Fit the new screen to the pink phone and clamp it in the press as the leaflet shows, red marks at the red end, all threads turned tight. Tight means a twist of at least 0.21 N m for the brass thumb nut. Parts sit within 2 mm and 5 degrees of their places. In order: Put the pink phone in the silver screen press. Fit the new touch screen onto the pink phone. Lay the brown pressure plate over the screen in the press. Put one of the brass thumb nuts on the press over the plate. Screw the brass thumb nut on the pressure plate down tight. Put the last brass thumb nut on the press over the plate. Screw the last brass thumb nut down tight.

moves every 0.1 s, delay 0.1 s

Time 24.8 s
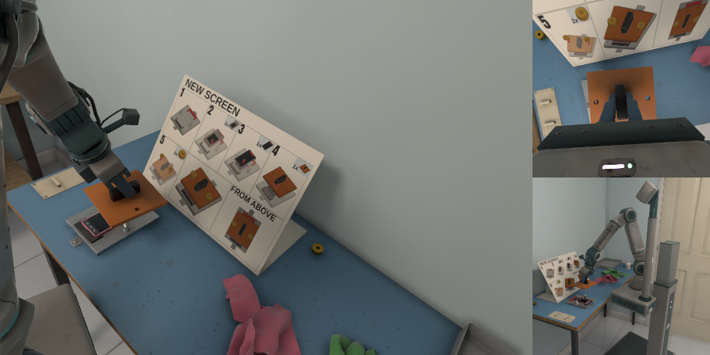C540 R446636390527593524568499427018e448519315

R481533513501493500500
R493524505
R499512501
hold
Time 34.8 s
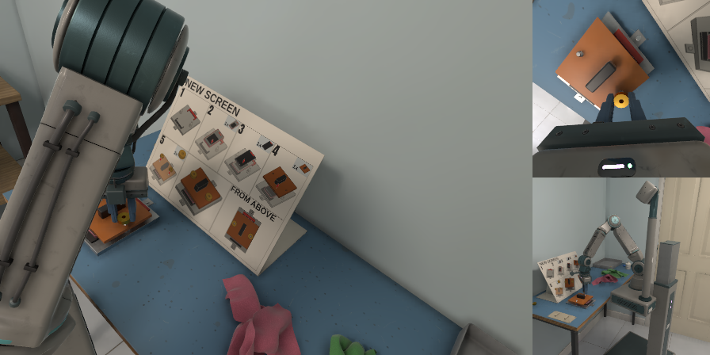C540 R445654387500600500598500518025e474533332

hold
hold
R500500502
R500501504
R500504504
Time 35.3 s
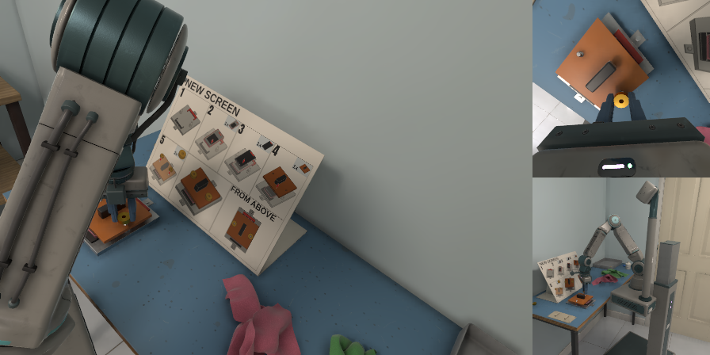C540 R445654387500600500598500518025e474532331

R500507502500501500500
R500506500500508500500
R501502500500517500500
R501501500501535500500
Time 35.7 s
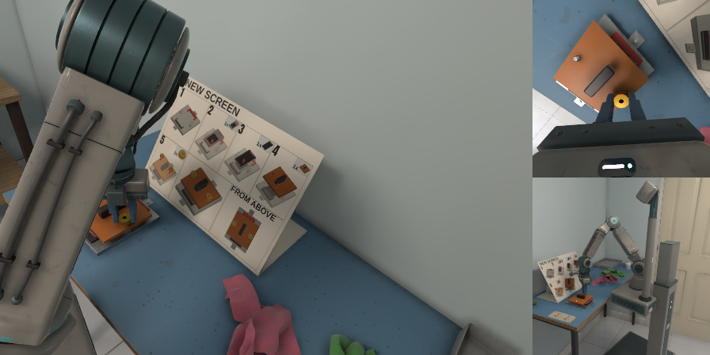C540 R445656388500600500599500511025e474534333

R501501500501550500500
R501501500500559500500
R501501500500561500500
R501501499500561500500
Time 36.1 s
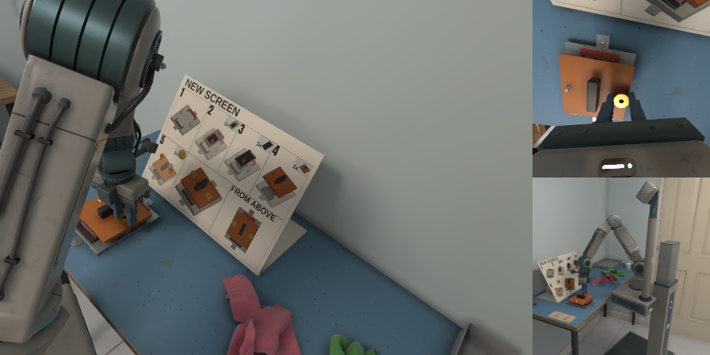C540 R446656388500600500584500446025e467531333

R500501499500561500500
R500501499501560500500
R500501499501560500500e476496501
R499501499500561500500
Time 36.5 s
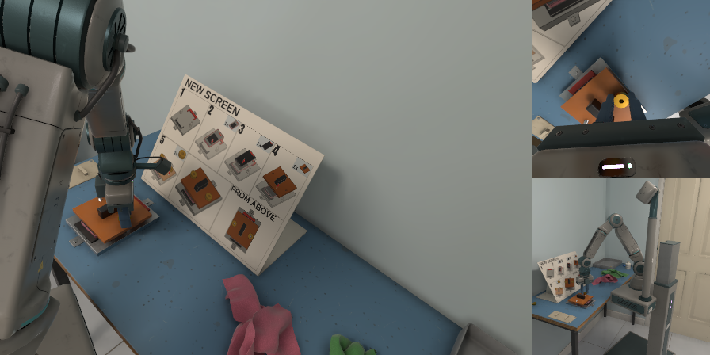C540 R446656387500600500516500401025e459529333

R499501499500561500500
R499501500500560500500
R498501500500560500500
R498501500501561500500
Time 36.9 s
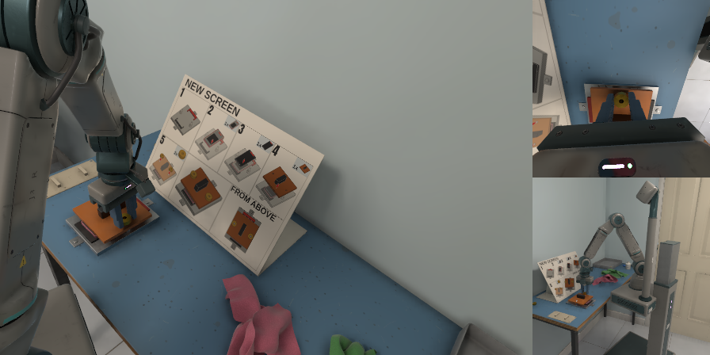C540 R446656387501600499437500423025e451528333

R498501500501561500500
R498501501501560500500
R498501501500560501500
R498501501500561501500
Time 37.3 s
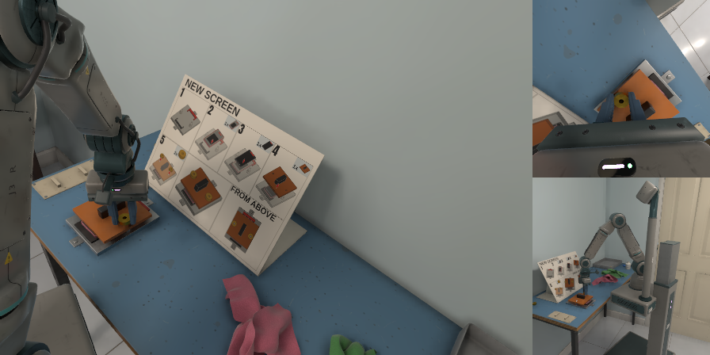C540 R446656386501600499400501496025e444527333

R498501501501561500500
R498501502501560500500e479502502
R498501502500560501500
R498501502500561501500
